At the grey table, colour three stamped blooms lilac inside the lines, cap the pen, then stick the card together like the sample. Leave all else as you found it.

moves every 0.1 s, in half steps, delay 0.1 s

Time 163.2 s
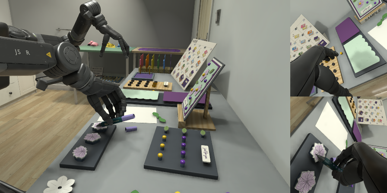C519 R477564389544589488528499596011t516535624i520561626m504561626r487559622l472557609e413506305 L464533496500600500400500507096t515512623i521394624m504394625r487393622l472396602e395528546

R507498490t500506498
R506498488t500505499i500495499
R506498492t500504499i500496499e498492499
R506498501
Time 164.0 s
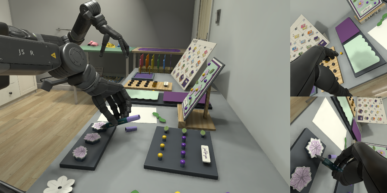C519 R481564389543589488528500596012t516534624i521560626m504561626r487558622l472557609e415505307 L464533496500600500400500507096t515512623i521394624m504394625r487393622l472396602e395528546

R508498502
R510498503t500503499
R510498503
R510498503
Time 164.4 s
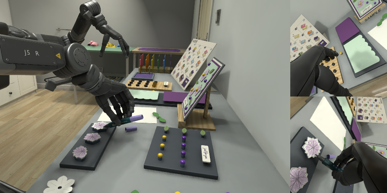C519 R483564390544589487528500596012t515533624i521560626m504561626r487558622l472557609e416505308 L464533496500600500400500507096t515512623i521394624m504394625r487393622l472396602e395528546

R504498505t500505499
R498498508
R495498509
R499498511
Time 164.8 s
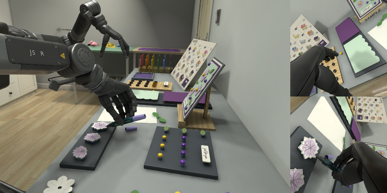C519 R484565392544589487529500596012t515534624i521560626m504560626r487558622l472557609e417505309 L464533496500600500400500507096t515512623i521394624m504394625r487393622l472396602e395528546

R502498510
R497498510
R495498509
R500496509t500504499
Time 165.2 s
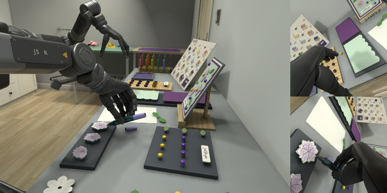C519 R484565394543589487528500596012t515534624i521560626m504560626r487558622l472557609e418506311 L464533496500600500400500507096t515512623i521394624m504394625r487393622l472396602e395528546

R503496508i500498499
R502498510t500503499
R495498509
R489498503t500504499
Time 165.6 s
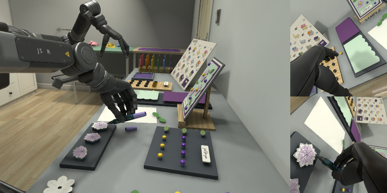C519 R485565396544589487529500596012t515533624i521561625m504560626r487558622l472557609e419506313 L464533496500600500400500507096t515512623i521394624m504394625r487393622l472396602e395528546

R487498500t500505498i500497499
Rt501506498
Ri500496499
Rt501507498r500499500
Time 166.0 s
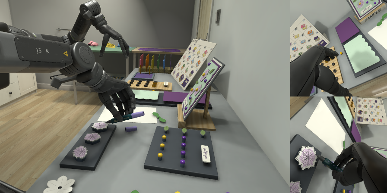C519 R483564396544589488529499596012t516534624i521561625m504560626r487558622l472557609e419506312 L464533496500600500400500507096t515512623i521394624m504394625r487393622l472396602e395528546

Rt501509498i500495499
hold
R494498499
R490498502t500507498r500499500
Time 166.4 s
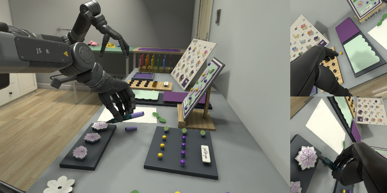C519 R483565396544589488529500596011t516535624i521561626m504561626r487558622l472557609e419506312 L464533496500600500400500507096t515512623i521394624m504394625r487393622l472396602e395528546

R493500501t500505498
R496502500t500504499i500495499
Ri500496499
R496500498
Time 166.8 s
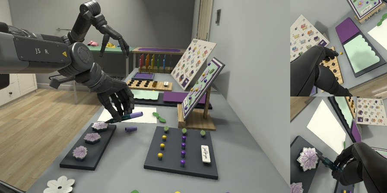C519 R482565397544589488529499596012t516534624i521560626m504561626r487558622l472557609e419506312 L464533496500600500400500507096t515512623i521394624m504394625r487393622l472396602e395528546

R493500501r500499499
R488498501
R487498507t500504499i500497499r500499500
R489496508
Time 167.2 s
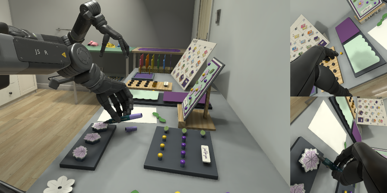C519 R481565397544589487529499596012t516534624i521560626m504561626r487557621l472557609e419506312 L464533496500600500400500507096t515512623i521394624m504394625r487393622l472396602e395528546

R489498503t500503499i500498499
R488498492
R488498489
R486498493t500505498i499497499r500499500e496496495
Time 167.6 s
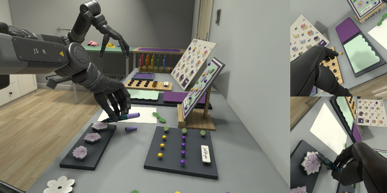C519 R479565397544589487528500596012t516533624i522560625m504561626r487556622l472557609e418506311 L464533496500600500400500507096t515512623i521394624m504394625r487393622l472396602e395528546

R488498494e496496495
R488498492t500506498e493496492
R486496493t500508498i500496499r500499500
R483498498t500509498i500495499m500498499
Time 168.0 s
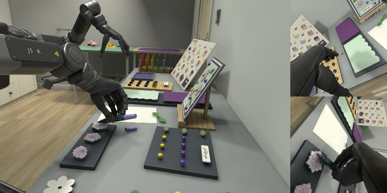C519 R476565396544589488528499596012t516534624i521561625m504561626r487556622l472557609e417505309 L464533496500600500400500507096t515512623i521394624m504394625r487393622l472396602e395528546

R492498494t500510498i500494499r500498499
R500498487t500509498i500494498
R501498485t500507498
R496498487t500505498i500495498m500499499r501500500
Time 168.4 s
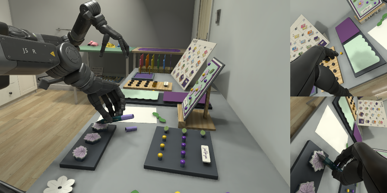C519 R476565395544589488528500596011t516535624i521561626m504561626r487555621l472557609e416506308 L464533496500600500400500507096t515512623i521394624m504394625r487393622l472396602e395528546

R496498487t500504499i500496499
R497498487
R497498487t500505499r500501500
R494498486t500506498
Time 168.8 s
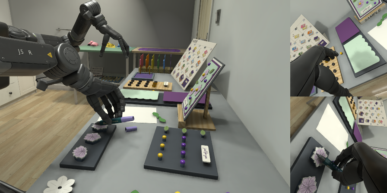C519 R475565392544589488528499596012t516534624i521560626m504561625r488555622l472557609e414506306 L464533496500600500400500507096t515512623i521394624m504394625r487393622l472396602e395528546

R494498486r499500500
R498498490t500505499
R505498494
R512498495t500506499
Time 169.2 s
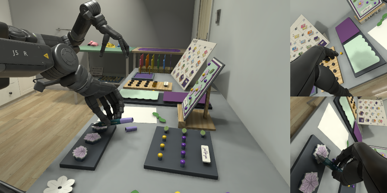C519 R475565390544589488528499596012t516534624i522560626m504561625r487556622l472557609e413506305 L464533496500600500400500507096t515512623i521394624m504394625r487393622l472396602e395528546

R510498494m500499500
R507498490t500505499i499497499
R506498489
R507496490t500504499
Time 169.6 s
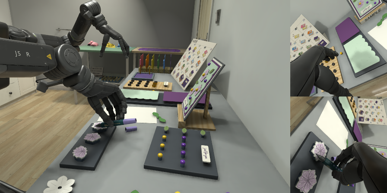C519 R477565389543589487529500596012t515534625i521561626m504561626r487556622l472557609e413506305 L464533496500600500400500507096t515512623i521394624m504394625r487393622l472396602e395528546

R507498490t500503499i500497499
R508498488t500502499i500498499
R506498497
R506498505t500502500
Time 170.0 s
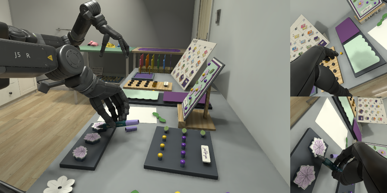C519 R479565387544589488528499596012t515533624i521560625m504561626r487556622l472557609e413506305 L464533496500600500400500507096t515512623i521394624m504394625r487393622l472396602e395528546

R507498508t501505499i500497500r501499500
R509498505t501506498
R508498502m500498499l500499500
R508498502i500496499m500498500
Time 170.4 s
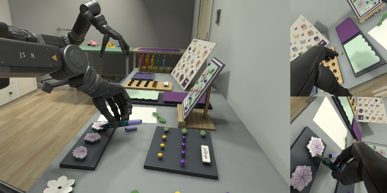C519 R481565389543589487529500596012t516534624i521561626m504561626r488555622l472557609e415506306 L464533496500600500400500507096t515512623i521394624m504394625r487393622l472396602e395528546

R508498502t500504499e505492507
R510498503
R510496503
R509496505t500503499
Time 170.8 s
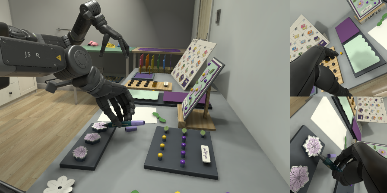C519 R484566389543589487529500596011t516534624i521560626m504560626r488555622l472556609e416505308 L464533496500600500400500507096t515512623i521394624m504394625r487393622l472396602e395528546

R501498507t500503500i500497499
R495498509t500502500
R497498510i500498499
R502498510
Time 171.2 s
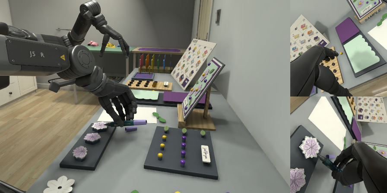C519 R484565391544589488528499596012t515533625i521560626m504560626r488555622l472556609e417505309 L464533496500600500400500507096t515512623i521394624m504394625r487393622l472396602e395528546

R500498509
R497498510t500502499
R497498510
R500498509
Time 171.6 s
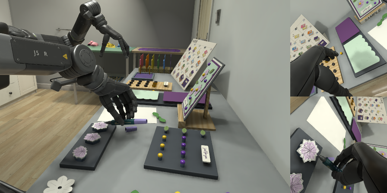C519 R484565393544589488528499596012t515533625i521560625m504560626r488555622l472556609e418505311 L464533496500600500400500507096t515512623i521394624m504394625r487393622l472396602e395528546

R503498508
R500498509t500504499
R493498505t501505499
R486498502
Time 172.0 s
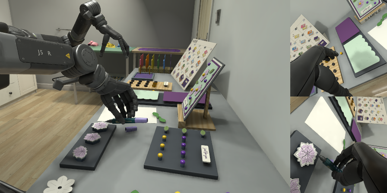C519 R485565396544589487528500596012t515533624i521560625m504560626r488555622l472556609e419505312 L464533496500600500400500507096t515512623i521394624m504394625r487393622l472396602e395528546

hold
Ri499497499
hold
Rt500503499
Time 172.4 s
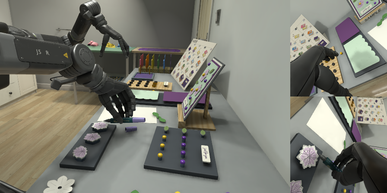C519 R483565396544589488529499596012t516533624i521560625m504560626r488555622l472556609e419505312 L464533496500600500400500507096t515512623i521394624m504394625r487393622l472396602e395528546

hold
R499494497
R500490496t500504499
R505486482502500501500t500506499
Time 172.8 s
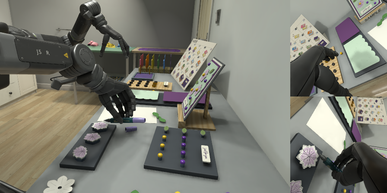C519 R484565395544589488528500596012t516533624i521560625m504560626r488555622l472556609e419505312 L464533496500600500400500507096t515512623i521394624m504394625r487393622l472396602e395528546

R508486463503500504500
R512488438503500508500
R511492418503500511500t500504499
R510496406503500511500t500503499e465512459
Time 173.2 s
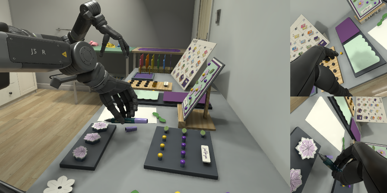C519 R485563387540591489528499596011t515534624i521560625m504560626r488555622l472556609e414506306 L464533496500600500400500507096t515512623i521394624m504394625r487393622l472396602e395528546

R511500400503500511500e464514461
R511500400503500513500t500502499i500498500
R510500402504500513500
R510500402504500513500m500499499
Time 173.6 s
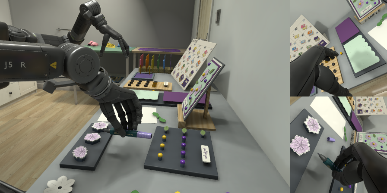C519 R488563367532594491529499596012t515533624i521560626m504560626r488555622l472556609e407510299 L464533496500600500400500507096t515512623i521394624m504394625r487393622l472396602e395528546

R511500404503500511500t500502500
R510504415502500510500e489510490
R510512433502500510500t500503499
R511524456502500510500t500503499
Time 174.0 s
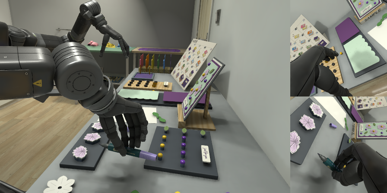C519 R490564349525597494529499596012t515533625i521560626m504559625r488555622l472556609e404513296 L464533496500600500400500507096t515512623i521394624m504394625r487393622l472396602e395528546

R511536479503500508500
R511540492502500505500
R506536497500500504500t501504499
R503526499
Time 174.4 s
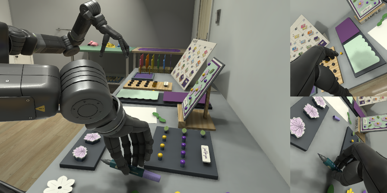C519 R492572345519598495528499596012t515533624i521560626m504559625r488555622l472556609e407517298 L464533496500600500400500507096t515512623i521394624m504394625r487393622l472396602e395528546

R500518500
R500512500500500500500
R500506500i500497499
R498504499
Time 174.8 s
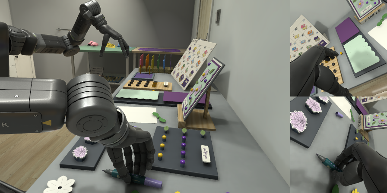C519 R493576345518598495529499596011t515533624i521560626m504559625r488555622l472556609e408518299 L464533496500600500400500507096t515512623i521394624m504394625r487393622l472396602e395528546

hold
Rt501505499
Rt501506499
Ri500497499
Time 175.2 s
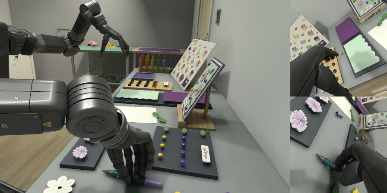C519 R493576345519598495528499596011t515533624i521560626m504560625r488555622l472556609e408519298 L464533496500600500400500507096t515512623i521394624m504394625r487393622l472396602e395528546

Rt500505499i500498499
Rt500502500i500499500
Rt500499500i500501500m500501500r500501500l500501500
Rt500499500i500502500r500502500l500502500
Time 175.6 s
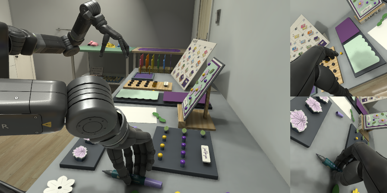C519 R493576345519598495529499596012t515532625i521560626m504560625r488555622l472556609e408519298 L464533496500600500400500507096t515512623i521394624m504394625r487393622l472396602e395528546

Rt500498499i500503500m500502500r500503500l500503500
Rt500498499i500504500m500503500r500503500l500503500
Rt500495500i500507501m500506500r500507500l500507500
Rt500496500i500508500r500509500l500508500
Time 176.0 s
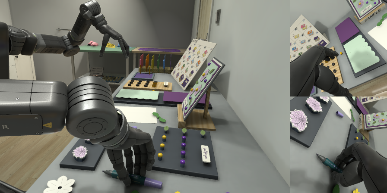C519 R493576345518598495529499596016t515530624i521561625m504562625r488558622l472559609e408519299 L464533496500600500400500507096t515512623i521394624m504394625r487393622l472396602e395528546

Rt500498500i500508500m500503500l500508500
Ri500506500l500506500
Ri500504501
hold
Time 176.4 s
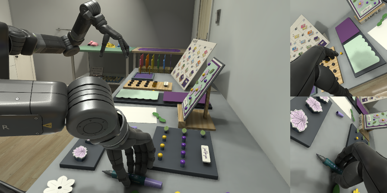C519 R493576345518598495528499596025t515527624i521568625m504566625r488566622l472568609e408519299 L464533496500600500400500507096t515512623i521394624m504394625r487393622l472396602e395528546

hold
Ri501501501
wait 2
Ri500500501
R498500499503500504500
R498500499503500508500
R501500498507500517500i500500499
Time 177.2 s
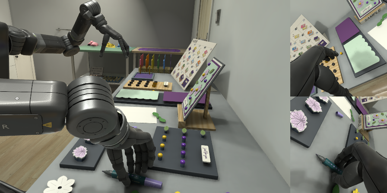C519 R493576345517598496529499596024t515527624i521567626m504566625r488566622l472569609e408519299 L464533496500600500400500507096t515512623i521394624m504394625r487393622l472396602e395528546

R503498499511500526500
R504496497514500530500e542502540
R504494497514500530500i500499500
R504494497510500523500
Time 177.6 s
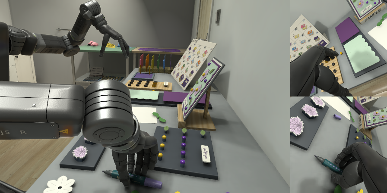C519 R493576345499600504529496596024t515527624i521567625m504566625r488566622l472569609e415520306 L464533496500600500400500507096t515512623i521394624m504394625r487393622l472396602e395528546

R501496498509500518500
R498496499
R498496499502500505500
hold
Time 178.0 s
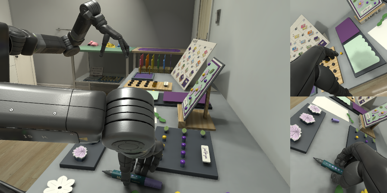C519 R493576345488599509529495595024t515527624i521566625m504566625r488566622l472569609e419521311 L464533496500600500400500507096t515512623i521394624m504394625r487393622l472396602e395528546

hold
hold
R498504499
R499508497501502498500
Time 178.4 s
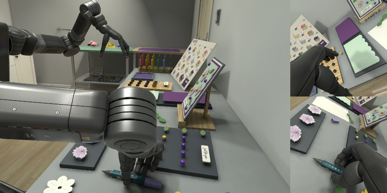C519 R493576345487599509529495595024t515527624i521566625m504566625r488566622l472569609e419521311 L464533496500600500400500507096t515512623i521394624m504394625r487393622l472396602e395528546

hold
R499502497500502500500
R498502499
Rt499503501i500495500m500495500r500495500l500495500
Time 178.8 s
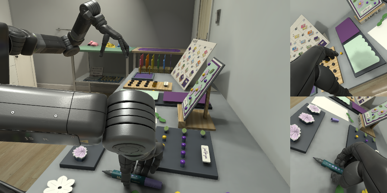C519 R493576345488599510530495595023t516528624i521566625m504566625r488566622l472569609e419521311 L464533496500600500400500507096t515512623i521394624m504394625r487393622l472396602e395528546

hold
Rt499504500i500494500m500495500r500495500l500495500
Rt499506500m500497500r500497500l500496500
Rt500514496i500493498m500497499
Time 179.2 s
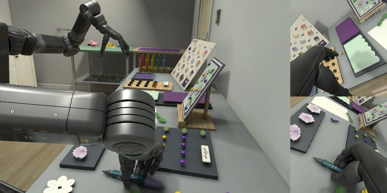C519 R493576344488599509531495595015t515530625i521560626m504561625r488561622l472563609e419521311 L464533496500600500400500507096t515512623i521394624m504394625r487393622l472396602e395528546

Rt502524492i499488496m500494498
Rt501516495i500492497m500496498r500494500l501495500
Rt501511497
Rt500510497i500494498m500497499r500498499
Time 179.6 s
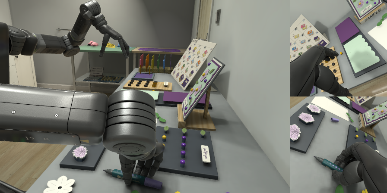C519 R493576345488599509530495595010t516534624i521560625m504559625r488558622l473558609e419521311 L464533496500600500400500507096t515512623i521394624m504394625r487393622l472396602e395528546

Rt500509497r500497499l500498500
Rt499508497i499495498m500498499
Rm500498500r500499499
Rt499507498i500494498r500498499
